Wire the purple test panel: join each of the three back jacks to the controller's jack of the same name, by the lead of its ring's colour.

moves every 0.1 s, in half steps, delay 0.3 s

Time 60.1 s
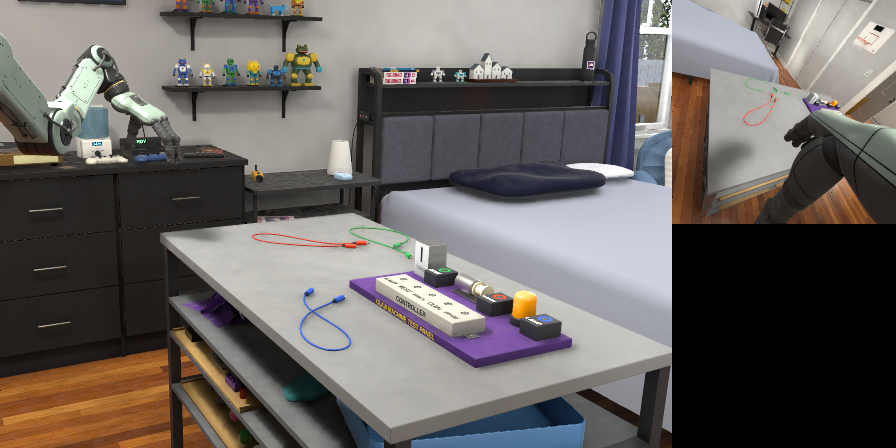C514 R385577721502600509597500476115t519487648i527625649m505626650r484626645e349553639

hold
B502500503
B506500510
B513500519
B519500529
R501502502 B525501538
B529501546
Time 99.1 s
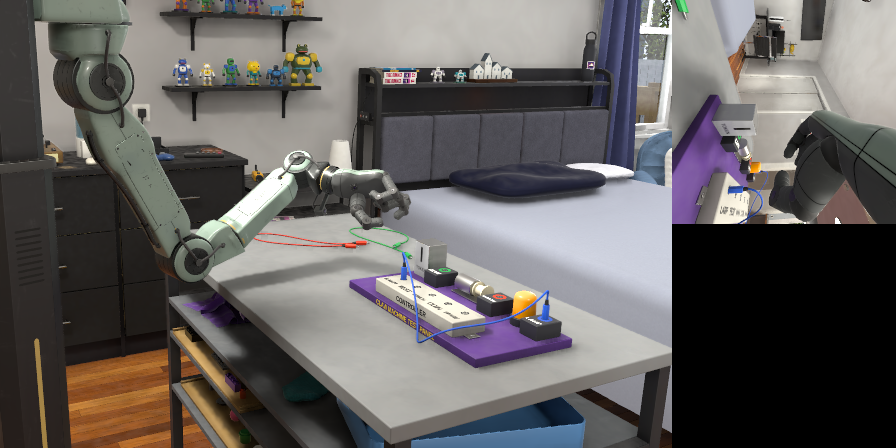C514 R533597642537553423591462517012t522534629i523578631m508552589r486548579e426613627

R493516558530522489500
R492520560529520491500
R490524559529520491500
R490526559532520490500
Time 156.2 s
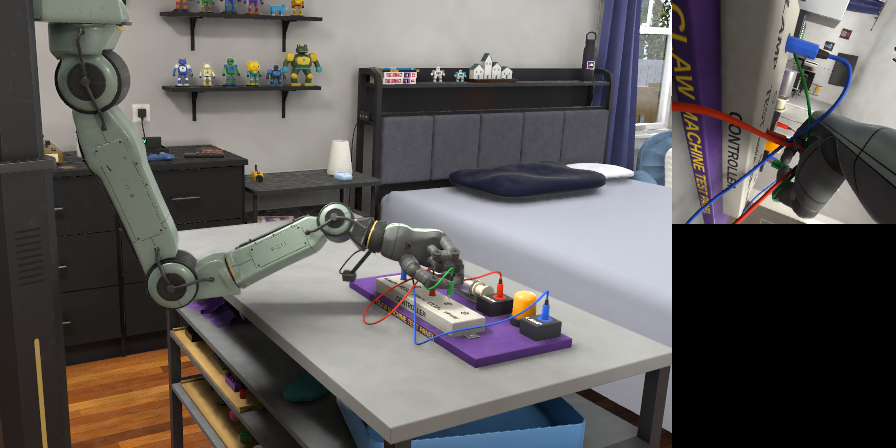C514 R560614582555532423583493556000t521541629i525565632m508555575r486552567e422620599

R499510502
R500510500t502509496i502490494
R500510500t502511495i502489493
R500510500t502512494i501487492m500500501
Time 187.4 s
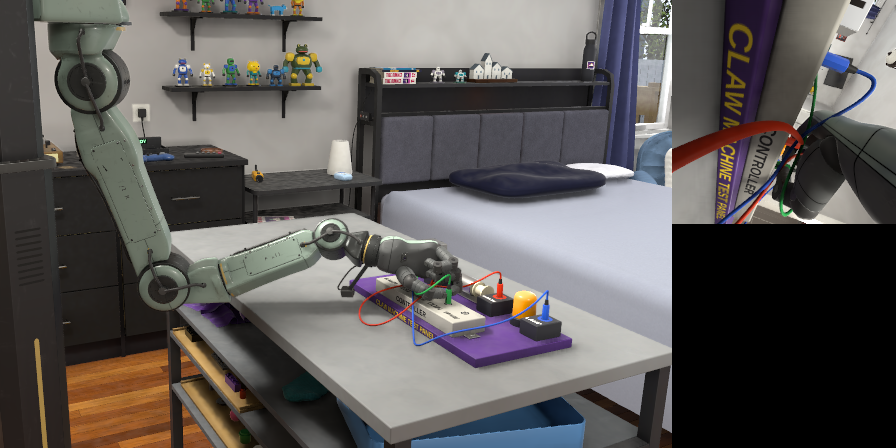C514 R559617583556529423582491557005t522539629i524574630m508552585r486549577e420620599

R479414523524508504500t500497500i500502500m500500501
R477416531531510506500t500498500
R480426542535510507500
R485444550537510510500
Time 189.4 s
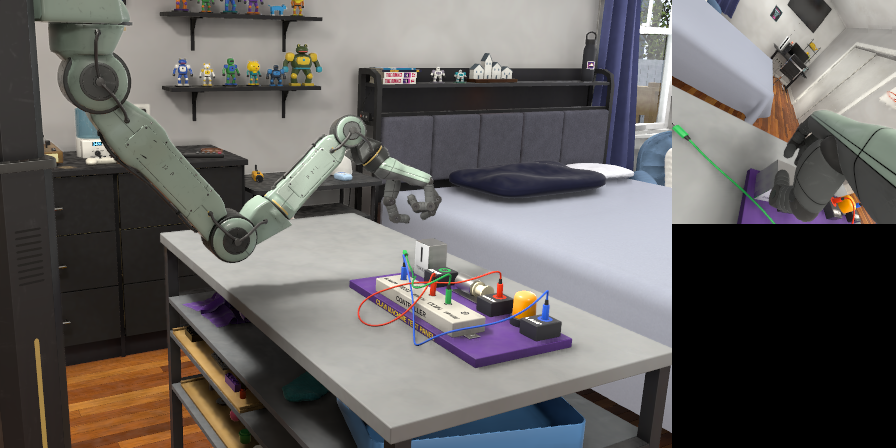C514 R549603661518598495597483514011t522535628i524578630m508552590r487548579e448603624

R494546585534502513500
R494552583534502513500
R493560579534504511500
R493564571530504510500
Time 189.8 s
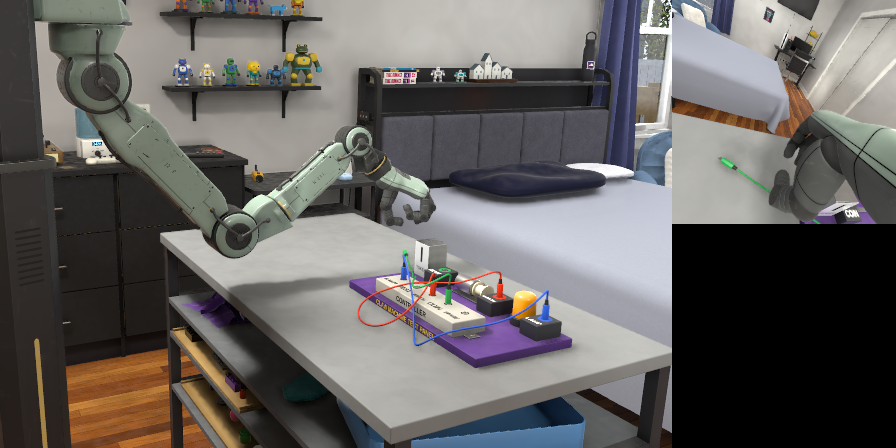C514 R547612684506597523599492507011t522535628i524578630m508552590r487548579e448601628

R495556550521502508500
R499540527514502504500
R499526510
R499514502
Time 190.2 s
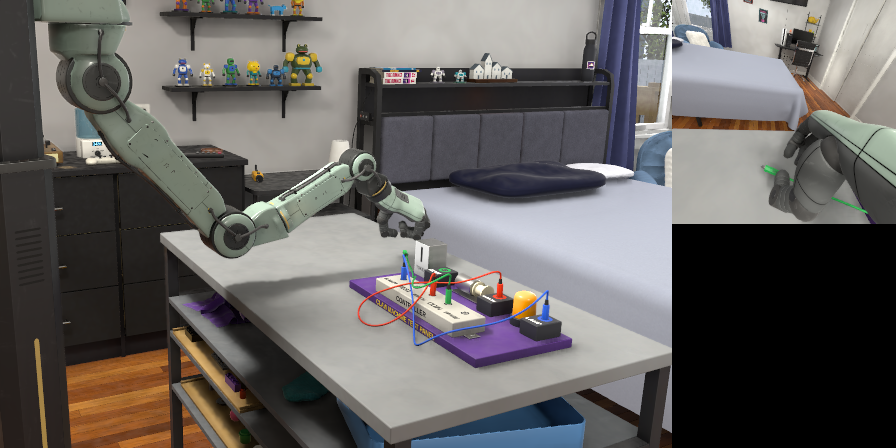C514 R546623699499591541600499504011t522535628i524578630m508552590r487548579e447602629

hold
R501502498
hold
hold
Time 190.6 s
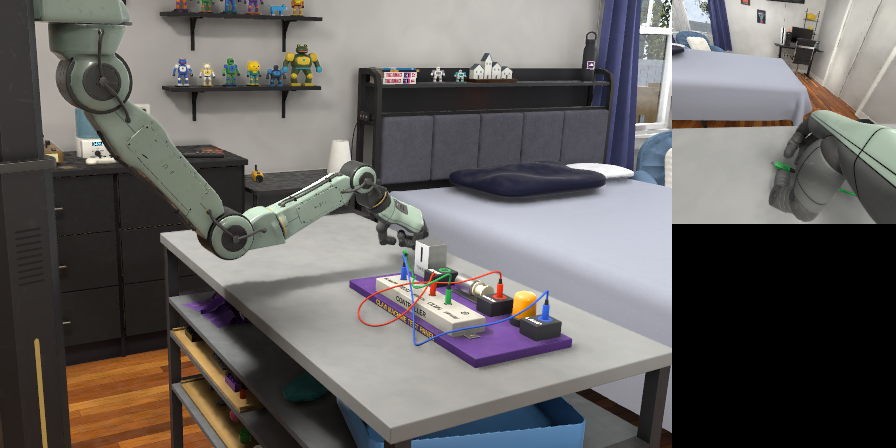C514 R546628702499589545600500503011t522535628i524578630m508552590r487548579e445603628

hold
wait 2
R508506500
R516514500
R518518501
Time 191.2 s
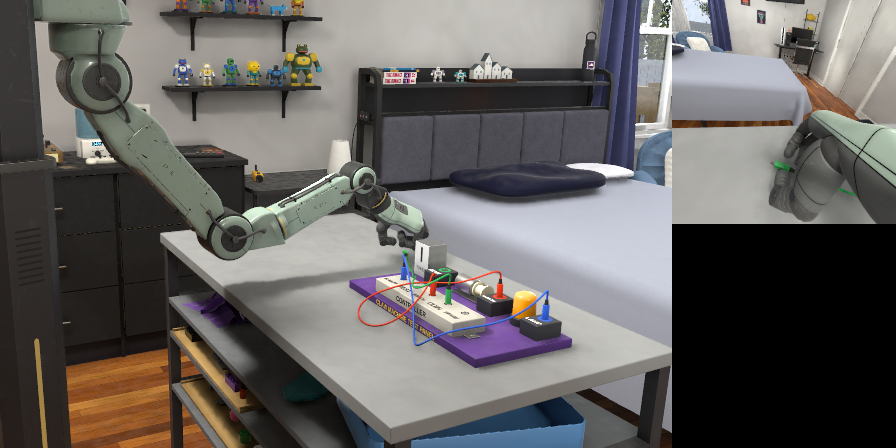C514 R546628702499589545600499503011t522535628i524578630m508552590r487548579e445603628

R515520500
R506520500
R500518500500502500500t500501500i500499500
R499514502t500505500i500496500
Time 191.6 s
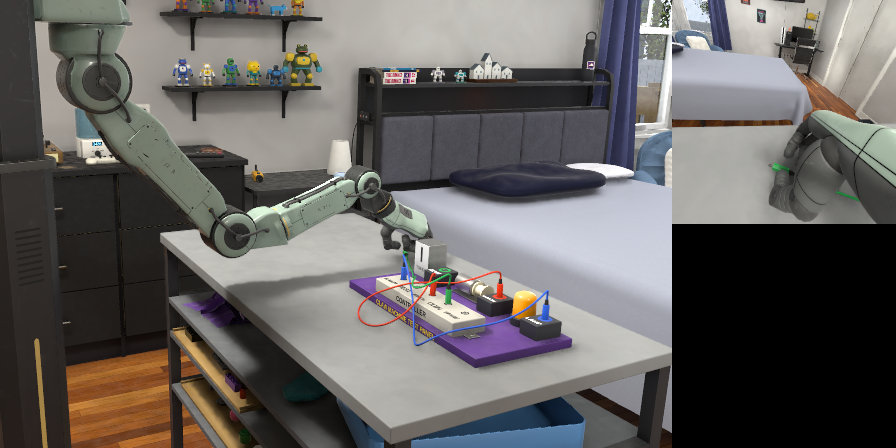C514 R549632702499589545600500504011t522535628i524578630m508552590r487548579e447601628

R499512502
R500508500i500496500
R501504498i501496500
Ri501495500
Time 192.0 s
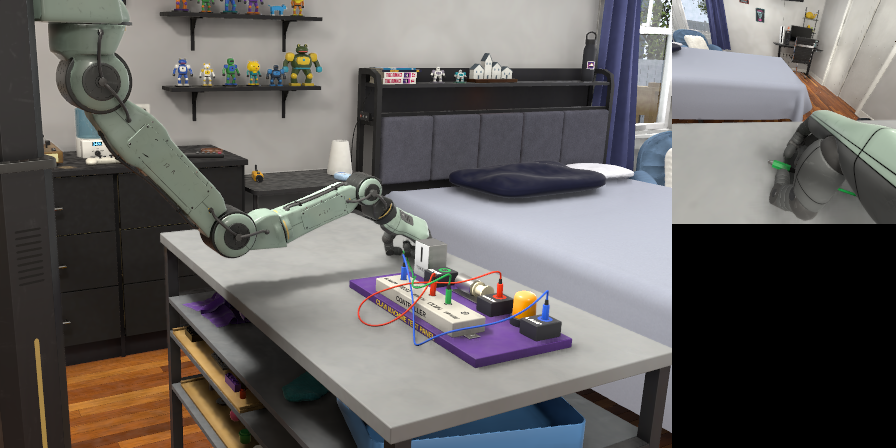C514 R549635702499589545600500503007t522538628i524576630m508552590r487548579e447601628

R500504500t499501500i500495500
Rt499503500i500496500
R500502500i500495500
R500498500t500499500i500499500
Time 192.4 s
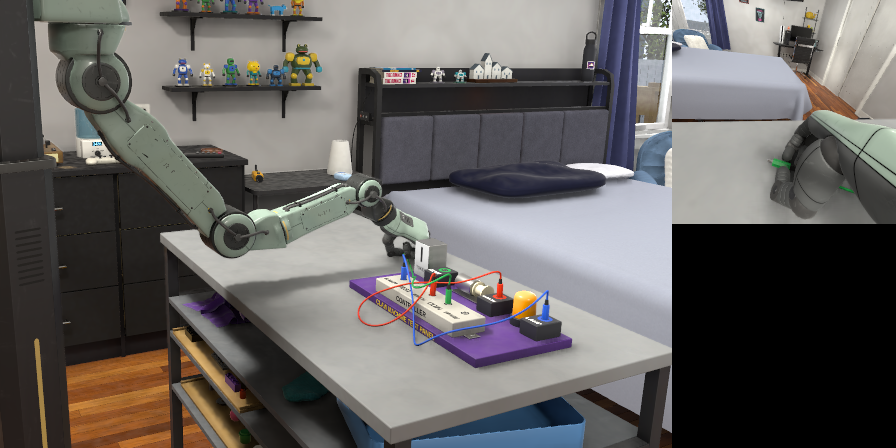C514 R549636702499589545600500503002t523540628i525570630m508552590r487548579e447602628

R500492500t500504498i501496497m500500498r500500499
R500486500t501510495i502491494m500499496r500500496
R500480500t501508496i501493496
R500480500t501506498i501495498m500500496r500500496
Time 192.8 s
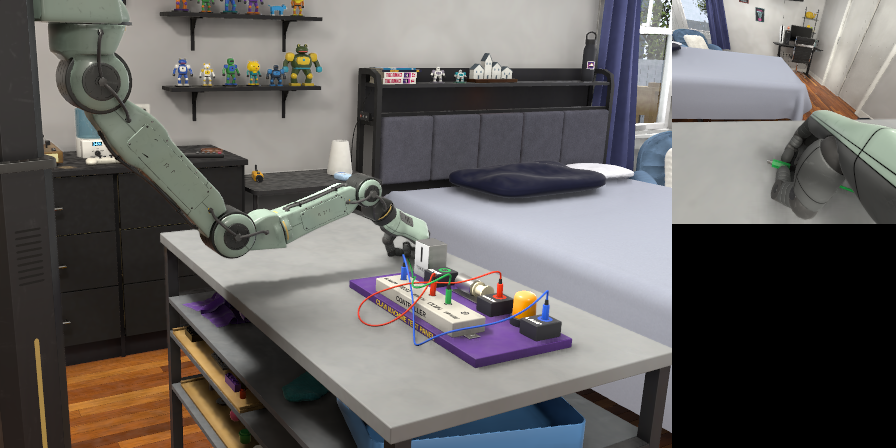C514 R549635702499589545600500503001t522540628i524567631m508552590r487548579e447602628

R500482500m500500496r500500497
R500490500m500500496r500500497
Ri501494498m500500496r500501497
hold
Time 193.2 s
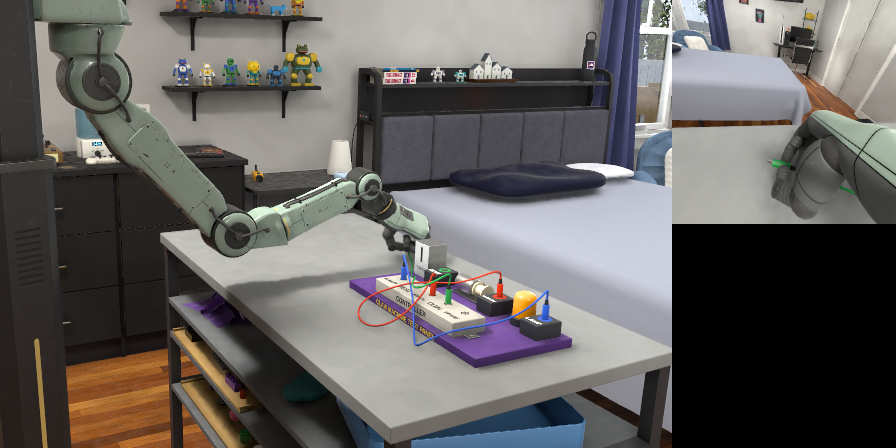C514 R549631702499589545600499503000t523542628i525567630m508552584r487548574e447601629

Ri501494497m500500496r500501497
hold
R500496500t501507497m500501497r500501497
R497486495498500499500
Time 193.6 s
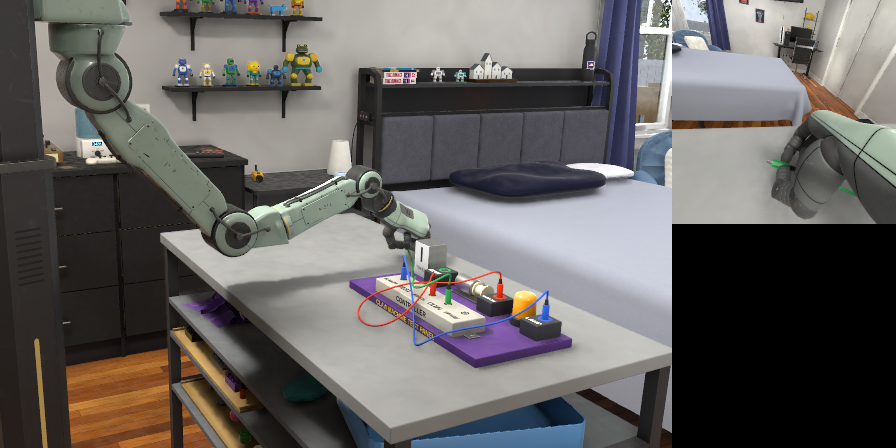C514 R549631702499589545600500503000t523542628i525566631m508552579r486550570e447601629

R491472487494498498500
R480454466483496495500m500501499r500501499
R471444440471494494500i501493497r500501500
R466444427465492493500t501509496i501492496
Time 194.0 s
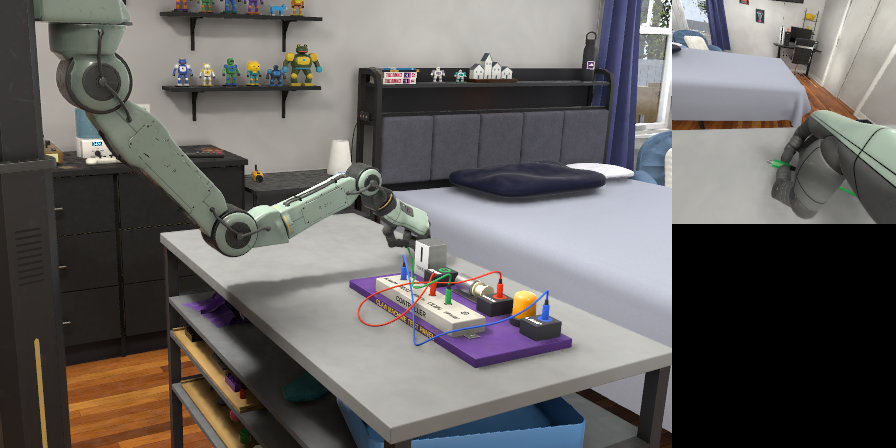C514 R549628701499590543600499503000t523542628i525566630m508553576r486551568e447601629

R469450423463492492500t501510495i501491495
R477454423463492492500t501512494i502489494
R482456421462492494500t502513494i503488493
R489456418460492493500t502515493i503487492
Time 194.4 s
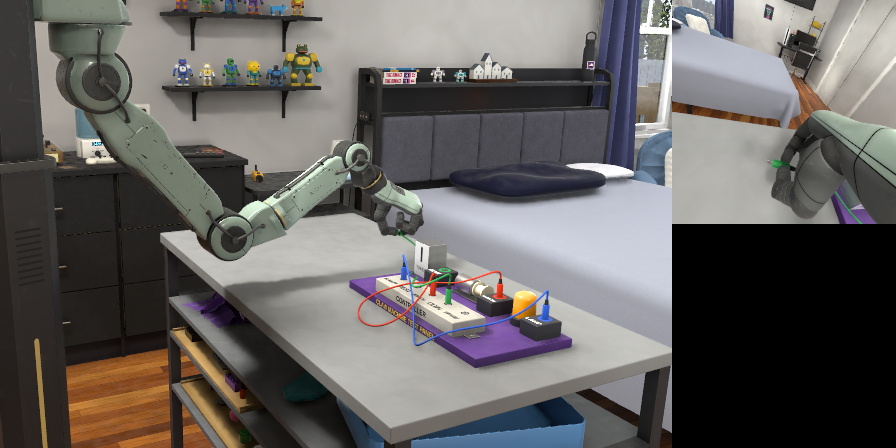C514 R542616685504598521599494509000t522542628i525566631m508554576r486551568e445603627

R497458420460492493500
R505460421460492493500t502516492i499486491
R511464420461492492500
R521470421463492492500
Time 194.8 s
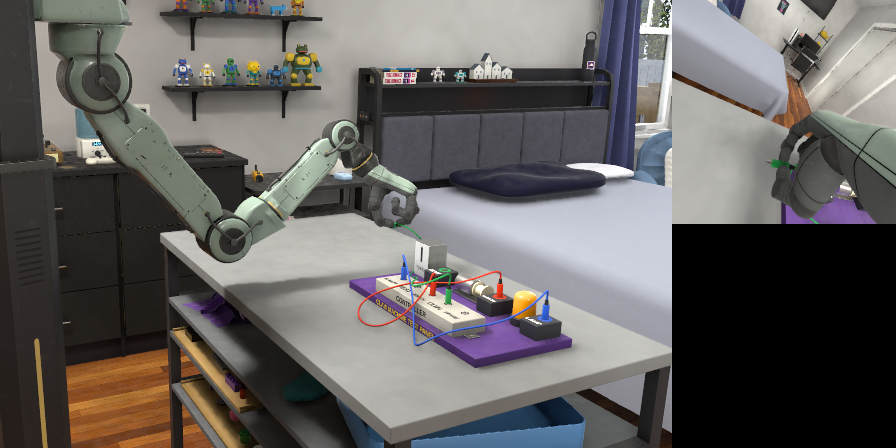C514 R540608669509600497598492516000t523542629i528566631m508554576r486551568e445604627

R529474423463492492500
R538478429463492492500t503513493i502487493
R543482433461492492500t503514493
R545490442461492492500t503515492i503486492
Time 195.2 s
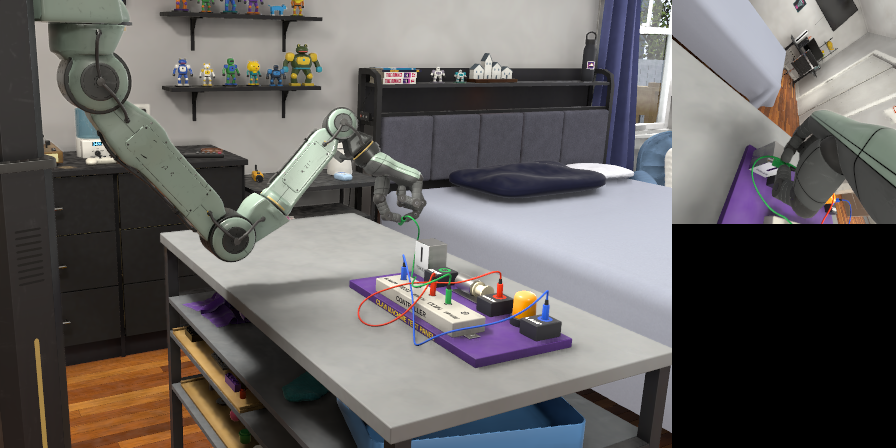C514 R544599648517593467596492525000t522543629i525566631m508554576r486551568e448602625

R546498450463492490500
R545508464463492490500
R543518480463492490500
R537532502463492490500
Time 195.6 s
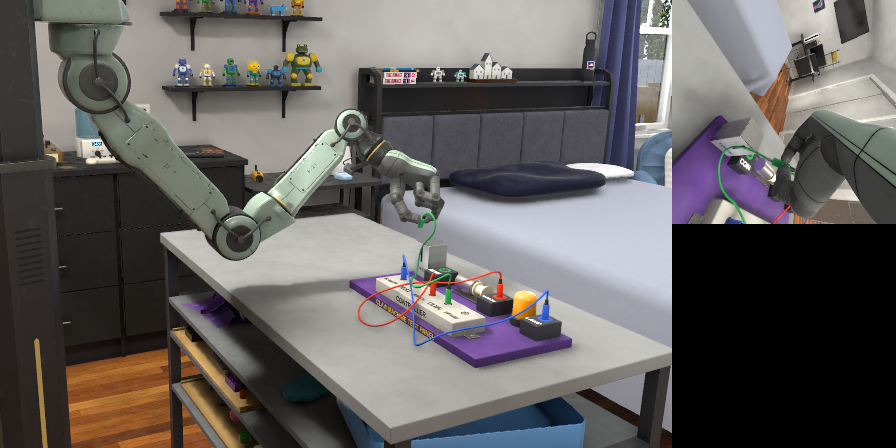C514 R554596633525579444594494533000t523543629i525566631m508554576r486551568e450601623

R530542518465492491500
R522540525475494493500
R517532523485494494500
R512522516t502513493i503488493
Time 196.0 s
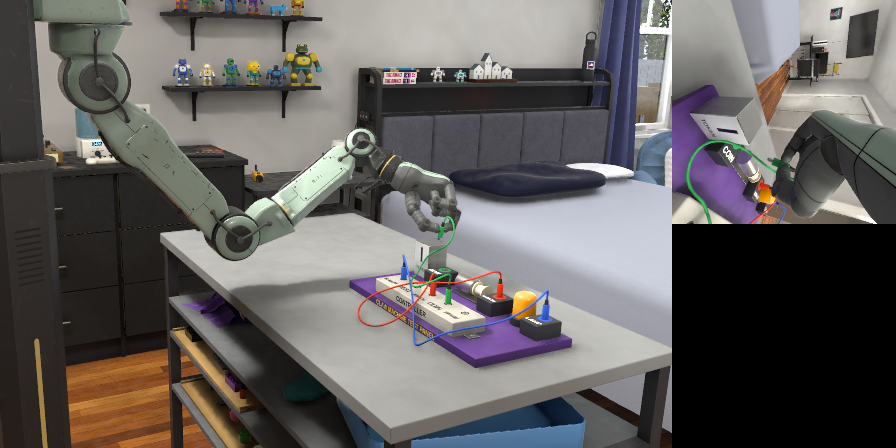C514 R563602631532559426592499539000t523543629i525566631m508554576r486551568e449602625

R506514508t501512494i502489494
R503506505t501507497i500493496m500501499r500501499
R501502502500500500500m500501500
hold
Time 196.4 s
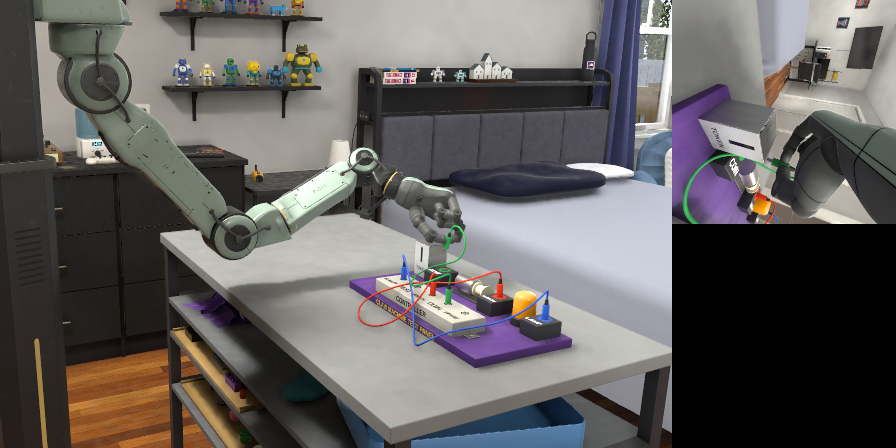C514 R566606634535553423591500541000t523543629i527566631m508554576r486551568e448602626

hold
R500502500
hold
hold
hold
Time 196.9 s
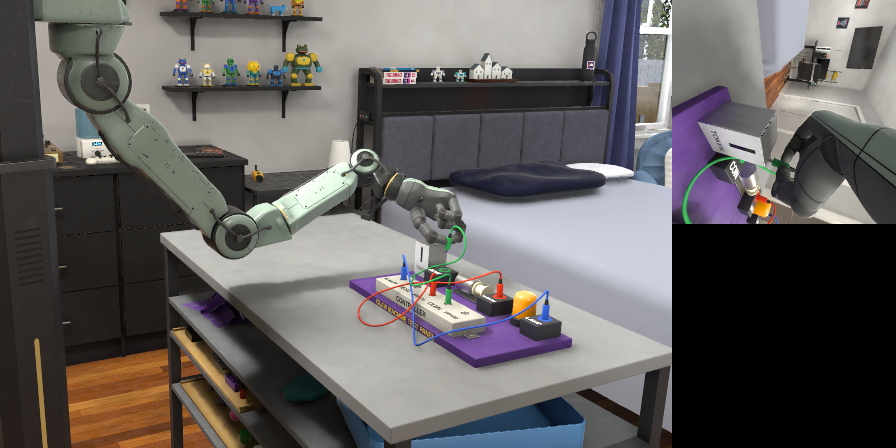C514 R566607635535553423591500541000t523543629i525566631m508555575r486552567e448601626

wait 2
R501508498504500501500
R501516498510500503500
R499522496512500503500
R500522494512500501500
R502518494510500501500
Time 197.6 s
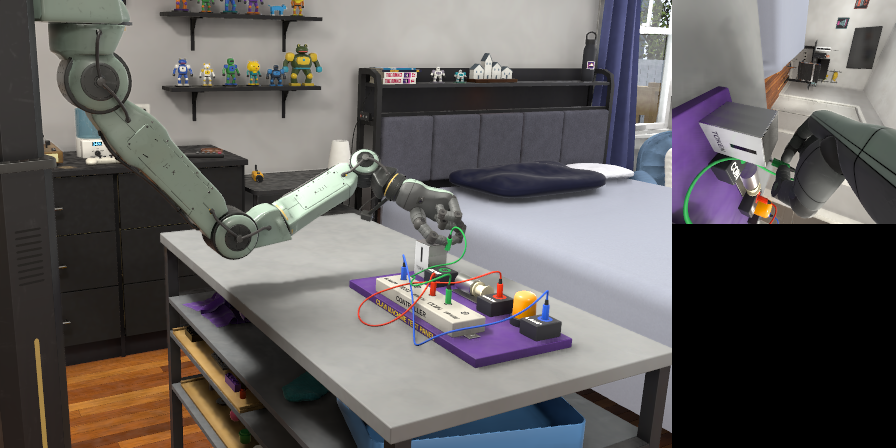C514 R566608635535554424591499541000t523543629i525566631m508555575r486552567e448602626

R501516496508500502500
R501512498506500502500
R500508500
R500504500
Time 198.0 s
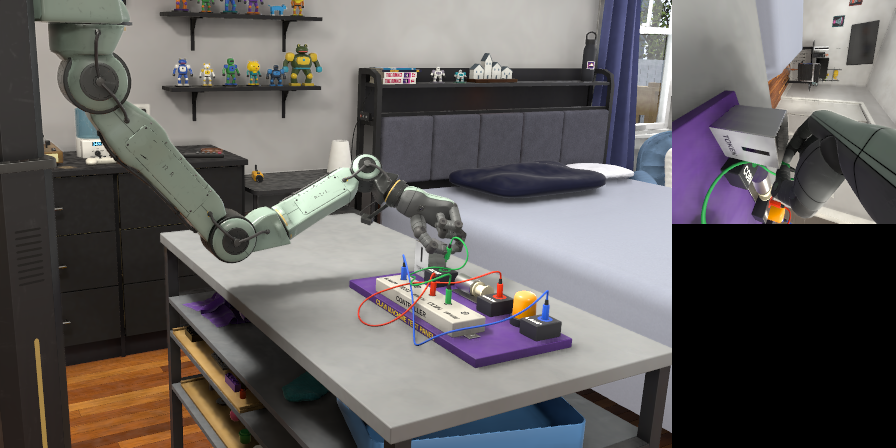C514 R567613634534561429591497541000t523543629i525566631m508555575r486552567e448603623

R498504499
hold
hold
hold
